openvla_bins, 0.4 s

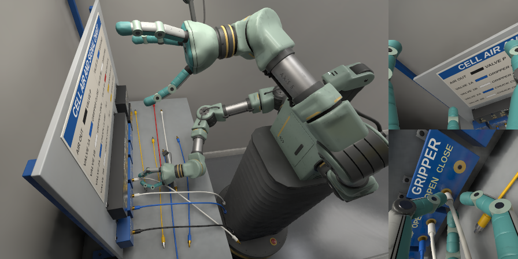R -227 213 880, -98 18 6, 17 66 73, 23, tips 0 -19 147, 17 10 147, -17 9 147. L -104 -134 376, -97 21 -6, -20 -73 65, 142, tips 0 82 147, 71 -41 147, -71 -41 147. Base. Camera 1732, 8 -67 -74

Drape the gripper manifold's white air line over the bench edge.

135 131 137 126 182 125 40 128 128 128 128 128 128 128 128 128 128 128 128 128 128 128 255 128 128 128 128 128 128 128 128 128 128 128 128
